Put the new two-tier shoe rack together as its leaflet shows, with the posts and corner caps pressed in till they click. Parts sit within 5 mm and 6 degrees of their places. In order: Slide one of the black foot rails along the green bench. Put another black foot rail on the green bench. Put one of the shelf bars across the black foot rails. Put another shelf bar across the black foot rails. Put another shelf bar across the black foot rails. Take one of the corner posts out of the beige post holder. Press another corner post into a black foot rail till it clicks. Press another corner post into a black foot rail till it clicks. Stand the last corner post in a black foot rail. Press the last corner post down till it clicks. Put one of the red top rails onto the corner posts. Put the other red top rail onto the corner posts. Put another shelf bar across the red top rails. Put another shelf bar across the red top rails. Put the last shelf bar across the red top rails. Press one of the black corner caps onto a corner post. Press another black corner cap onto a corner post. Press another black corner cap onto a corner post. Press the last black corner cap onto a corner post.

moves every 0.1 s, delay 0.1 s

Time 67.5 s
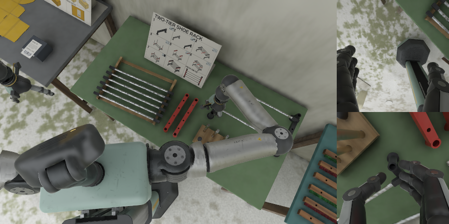C573 R556780339499600499459501591023t500479645i523519646m500519646r477520646e588682279 L348725340500600500600500507126t500576645i523426647m500426647r477426647e318628275

R465502507500481500500e493504526
R465502507500481501500e491504527
R465502507500481501500e490505527
R464503506500481500500e488506529
R465502506501482500500
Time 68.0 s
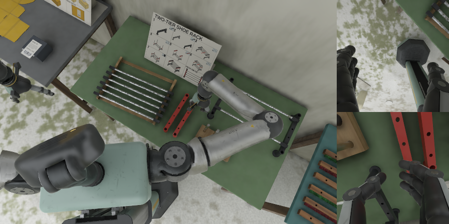C573 R537782344499600498429501571023t500479645i523519646m500519646r477520646e584685293 L348725340500600500600500507126t500576645i523426647m500426647r477426647e318628275

R464502505501482501500
R465503504500481501500
R465503504500481500500e481505530
R464503505501481500500e479498532
R465502505501481500500e478495531
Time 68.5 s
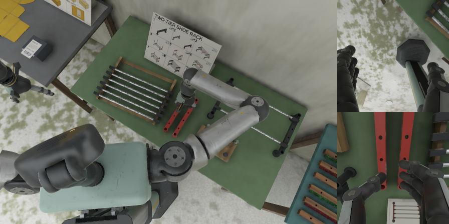C573 R518784347500600499409500542023t500479645i523519646m500519646r477520646e575688308 L348725340500600500600500507126t500576645i523426647m500426647r477426647e318628275

R466502504500482500500e475495531
R466502503500482501500e473498529
R465503503500481501500e474502526
R464503502500481501500e473502525
R465502501501482500500e471502524
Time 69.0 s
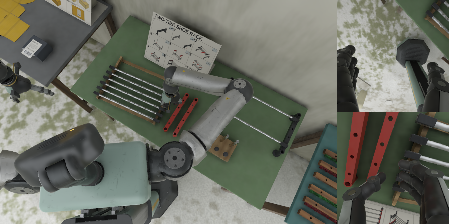C573 R498786350499600499400500507023t500479645i523519646m500519646r477520646e563687324 L348725340500600500600500507126t500576645i523426647m500426647r477426647e318628275

R465502501501482500500e469496524
R465503500500481500500e468494523
R466502501500481500500e466497521
R466503501500482501500e466501518
R465503500500481501500
